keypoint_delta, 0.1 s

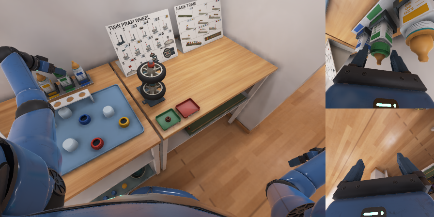R 679 737 183, 0 100 0, -99 0 12, 94. L -577 541 629, 17 82 55, -96 0 29, 64. Base. Head 7 55. Camera 1447, 0 82 57, 100 0 0

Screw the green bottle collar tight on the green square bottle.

R500500500 L504500499492500498494500506 B500500500
